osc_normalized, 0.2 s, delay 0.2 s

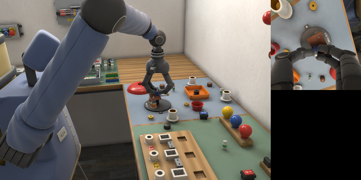R 580 136 65, 0 0 -100, -91 41 0, 6, tips 0 -16 159, 15 14 160, -15 10 160. Base. Camera 509 -975 571, -3 92 -40, 100 1 -4

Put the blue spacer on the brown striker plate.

[0.000, -0.002, 0.017, 0.000, 0.000, 0.000, 0.84, 0.000, -0.018, 0.002, 0.000, 0.024, 0.002, 0.000, 0.020, 0.000, 0.000, 0.000, 0.000]
